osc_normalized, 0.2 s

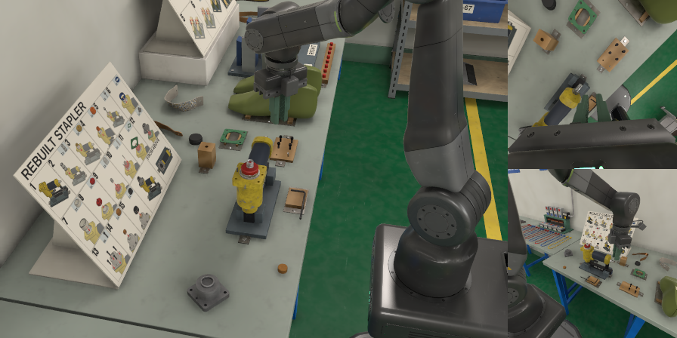R 417 -242 971, 0 1 -100, -71 -70 -1, 14. Base. Camera 261 821 1673, 15 -77 -62, -98 -20 1

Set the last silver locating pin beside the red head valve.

[-0.067, -0.205, -0.210, 0.000, 0.000, 0.000, 0.75, 0.000, 0.000, 0.000]
